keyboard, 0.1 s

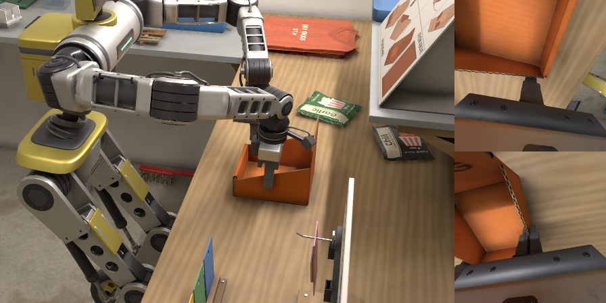R 103 894 1283, -3 100 1, -18 0 -98, 2. L 79 907 1467, 0 100 0, -98 0 20, 0. Base. Camera 950, 0 53 85, 100 -1 0

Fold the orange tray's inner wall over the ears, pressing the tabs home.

R> r2 x2 L> a1 r10
